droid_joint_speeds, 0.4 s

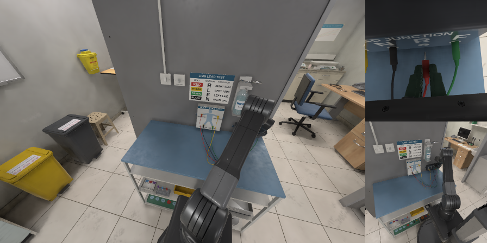R joints 21 66 50 15 42 -34, 759 -286 57, 42 3 -91, 7 -100 0, 10. Torso joints 501. Base. Camera -84 25 737, 76 24 -60, 31 -95 0

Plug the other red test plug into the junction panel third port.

[-0.01, 0.02, -0.05, -0.01, 0.02, 0.03, 1.00, 0.000, 0.000, 0.000, 0.000]
